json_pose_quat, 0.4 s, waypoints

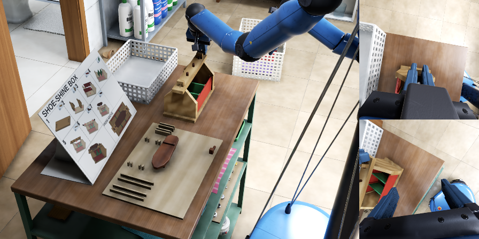R 398 -186 201, 42 4 -91, -56 -77 -29, 94. L 613 -106 167, 9 -41 -91, -98 -22 0, 13. Base. Camera -273 1386 1152, 44 -66 -61, -83 -56 1
{"right": {"position": [0.398, -0.186, 0.201], "rotation": [0.092, -0.922, 0.323, -0.195], "gripper": 0.094}, "left": {"position": [0.613, -0.106, 0.167], "rotation": [0.134, 0.762, -0.610, 0.168], "gripper": 0.013}, "base": [0.000, 0.000, 0.000]}

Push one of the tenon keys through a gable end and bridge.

{"left": {"position": [0.612, -0.101, 0.167], "rotation": [0.134, 0.763, -0.610, 0.168], "gripper": 0.000}}
